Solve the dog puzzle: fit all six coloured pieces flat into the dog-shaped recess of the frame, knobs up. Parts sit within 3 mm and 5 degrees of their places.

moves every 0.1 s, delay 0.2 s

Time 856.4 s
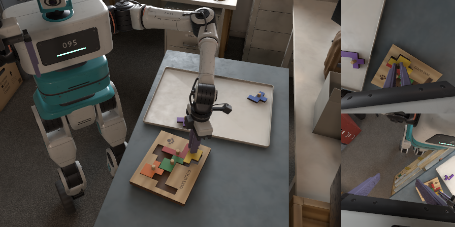C546 R394655430500600500588500548128e323612440 L524742440492600498526500403012e532659514

L500505500
L500505500
hold
L500501500
hold
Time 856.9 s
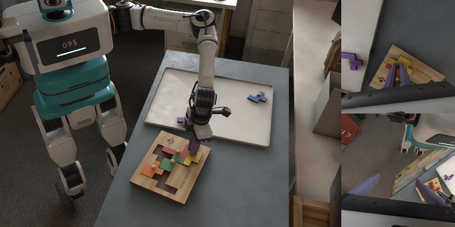C546 R394655430500600500588500548128e323612440 L523745440492600498526500403012e532660514

hold
L500502501
L500503501500500500511
hold
hold
hold
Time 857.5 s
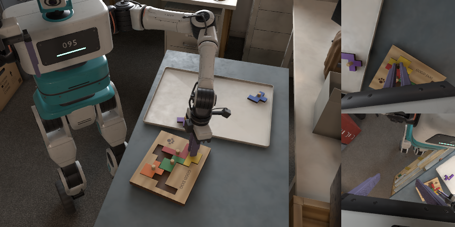C546 R394655430500600500588500548128e323612440 L523746440492600498526500403012e532660514

hold
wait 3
L501492500
L503484502500499500516
L512479513500495500500
L524479527500490499500
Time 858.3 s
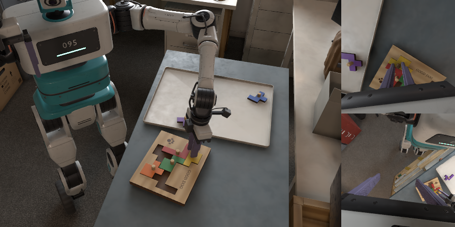C546 R394655430500600500588500548128e323612440 L524744440492600498526500403023e532659515

L535486538501484499500
L541494544501480499500e508499543
L543499546501478499500e505499543
L543500546501478499500
L543501547501478499500
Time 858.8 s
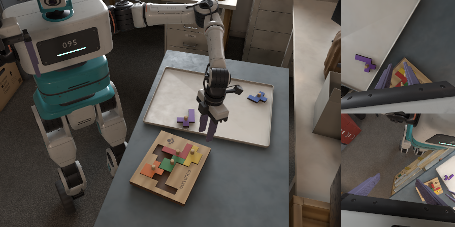C546 R394655430500600500588500548128e323611440 L541737458495600497551500414039e536657536

L544500547502479499500
L544500547502479499500
L543500546502478499500
L543500546502478499500
L543500546502478499500
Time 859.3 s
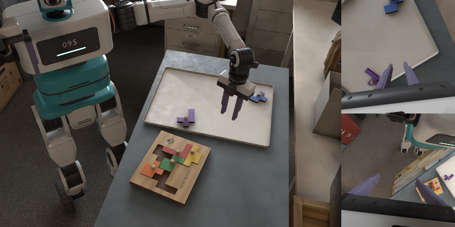C546 R394655430500600500588500548128e323612440 L565737483497600497581500442039e536662555

L544502547502479499500
L543504546502479499500
L540506543502480499500e500501500
L537508539502481499500e501498494
L528508528501486499500
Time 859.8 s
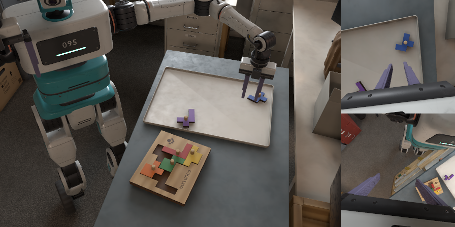C546 R394655430500600500588500548128e323611440 L589738508499600499598501480039e535664560

L517507516501492499500
L508504508501496499500
hold
hold
hold
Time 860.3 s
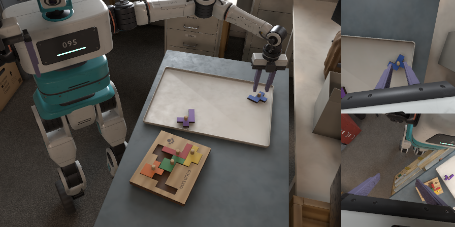C546 R394655430500600500588500548128e323611440 L599741519499600500600501499039e536664557

hold
L500504499
L500508499
L499514500
L499518500
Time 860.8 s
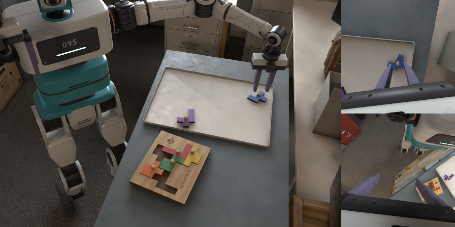C546 R394655430500600500588500548128e323611440 L599742519500600500600500498039e536664557

L500515500
L500510499
hold
L500501500
L500500501500500500461
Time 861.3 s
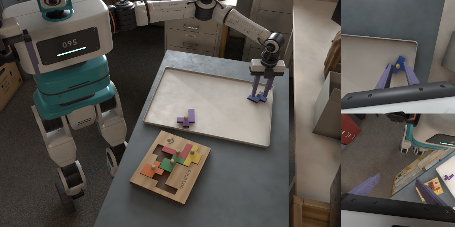C546 R394655430500600500588500548128e323611440 L599749519500600500600500498039e536666556

hold
hold
hold
hold
hold
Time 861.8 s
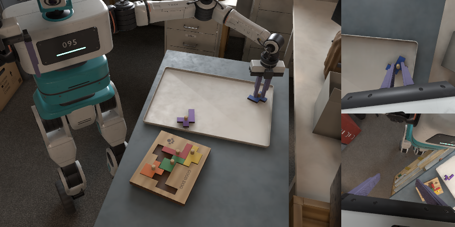C546 R394655430500600500588500548128e323611440 L599749519500600500600500498013e536666556

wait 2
L500492500
L499483499
L493475494500502500500
L484471487500505500500
L471476476500511500500
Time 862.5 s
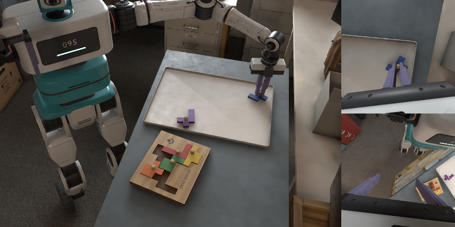C546 R394655430500600500588500548128e323611440 L599745518500600500600500498012e535665558

L459486467500516500500
L452494462500519501500
L451499461500519501500
L451501461500519501500e501495494
L451501461500519502500e503492487
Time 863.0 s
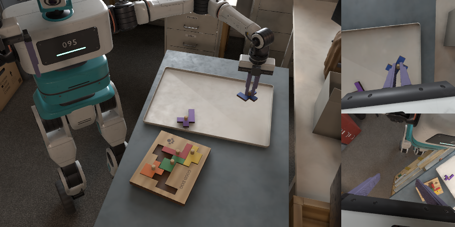C546 R394655430500600500588500548128e323611440 L579736503501600500596499472012e534664563

L451500461500519502500e504492482
L451501461500519501500e504492479
L451500461499519501500
L451500461499519501500
L451500461500518501500
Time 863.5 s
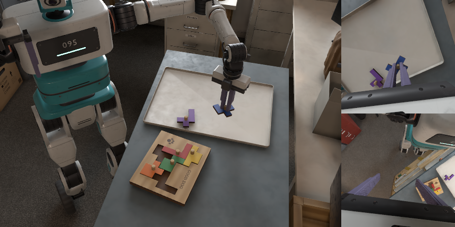C546 R394655430500600500588500548128e323612440 L552736482501600501580500440012e536660553

L451500461500518500500
L452500461500519501500e498488458
L452500461499519501500
L452501461499519500500
L452503462500518500500
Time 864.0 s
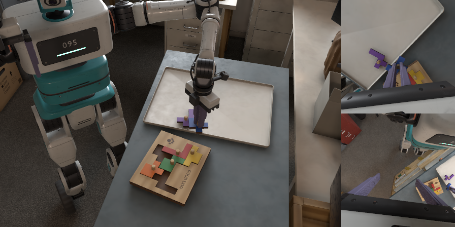C546 R394655430500600500588500548128e323612440 L525736461500600501554501416012e535654531

L455504463500517501500
L459505467499516501500
L470505476499512501500
L482504486499507500500
L492503494
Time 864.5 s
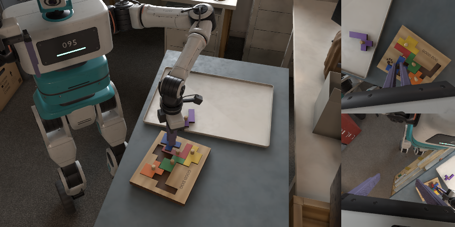C546 R394655430500600500588500548128e323612440 L500738442500600501524501403012e528654508

L498501498500501500500
hold
hold
L500504500
L500509500499500500500e500500500
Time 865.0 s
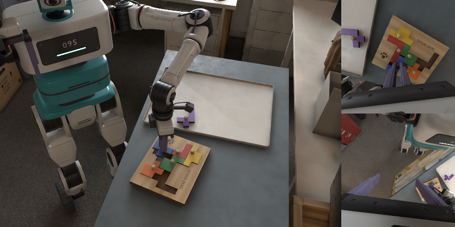C546 R394655430500600500588500548128e323612440 L497739439500600501519501402012e527654506

L500511500
L500509500
L500508500
L501506500
L501505501
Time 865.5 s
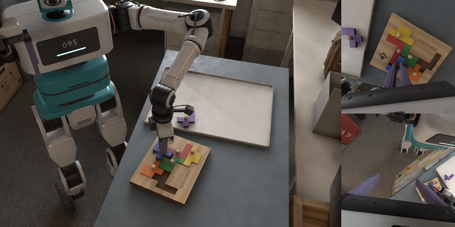C546 R394655430500600500588500548128e323612440 L497743439500600500519500402012e527656505

L500505501
L500505501
hold
hold
hold
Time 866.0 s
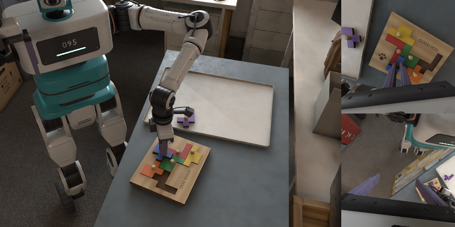C546 R394655430500600500588500548128e323612440 L497745439501600500519500402012e527656505

L500502500
L499501500
L499500500
L499501500
hold
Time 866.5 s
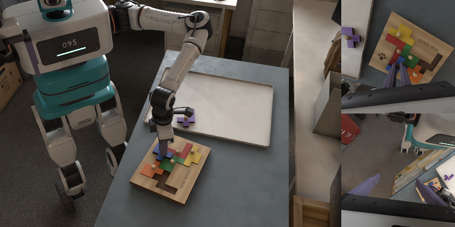C546 R394655430500600500588500548128e323612440 L497744439500600500519500402012e527656505

L500501500
hold
L500502501
L500503501
L500504501
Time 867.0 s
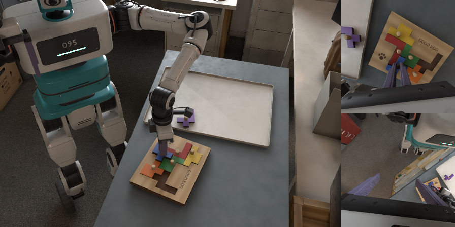C546 R394655430500600500588500548128e323612440 L497744439500600500519500402012e527656505

hold
hold
L500502500
L501501501
L501500501
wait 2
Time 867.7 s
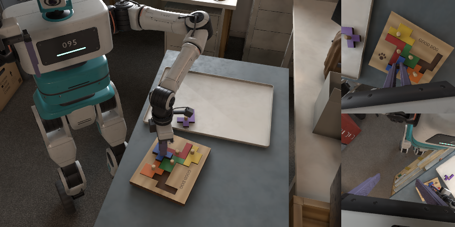C546 R394655430500600500588500548128e323612440 L497744439500600500519500402012e527656505

L499501500
hold
L499501499
L500501499
L501501499
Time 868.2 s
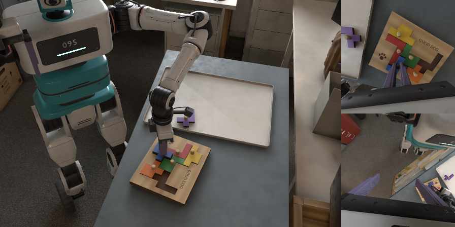C546 R394655430500600500588500548128e323612440 L497744439500600500519500402012e527656505

L501501500
hold
hold
L500502500
L500503500
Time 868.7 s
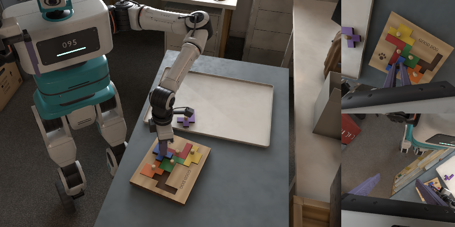C546 R394655430500600500588500548128e323612440 L497744439500600500519500402012e527656505

L500504501
L500505501
hold
hold
L500498501
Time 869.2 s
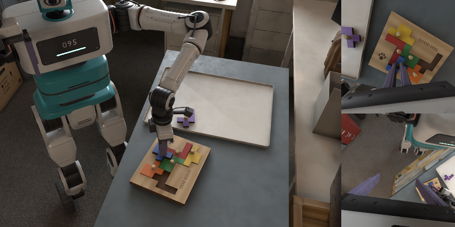C546 R394655430500600500588500548128e323612440 L497745439501600500519500402012e527656505

L500491500
L500485499
L500484500
L500490500
hold
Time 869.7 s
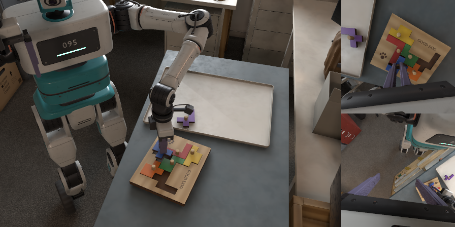C546 R394655430500600500588500548128e323612440 L497740439500600500519500402012e527654506

hold
L500505500
L500509500
L500511500
L500510499
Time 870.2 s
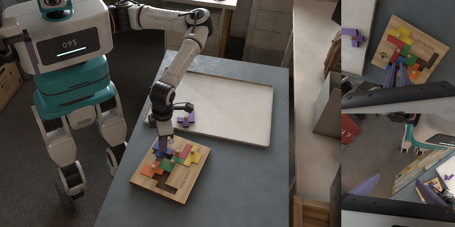C546 R394655430500600500588500548128e323612440 L497741439500600500519500402012e527655505

L500508499
L500506500
L500505501
L500505500
hold
